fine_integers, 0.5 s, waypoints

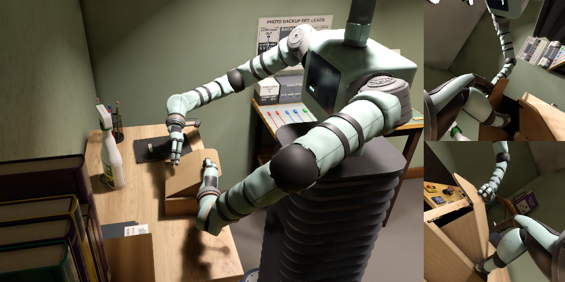R 497 -52 98, 18 47 -86, 6 87 49, 74, tips 13 -2 104, 18 84 106, 4 85 105. L 415 60 108, 10 -81 -58, 22 59 -78, 51, tips 13 -7 104, 18 -71 105, 3 -71 105. Base. Camera 549 881 773, -15 -83 -54, -99 17 1
49717,-5222,9811,1624,28821,7425,7398,1333,-184,10384,1759,8400,10590,368,8548,10543,41532,5985,10825,2315,26297,-13272,5117,1274,-732,10416,1834,-7104,10495,320,-7115,10475,0,0,0

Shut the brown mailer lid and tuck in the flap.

50180,-4897,9611,2642,29119,5944,7558,1403,-372,10359,1759,8526,10588,371,8566,10542,40941,6088,11825,2458,26331,-13851,7390,1271,610,10377,1766,-8459,10475,320,-8516,10488,0,0,0
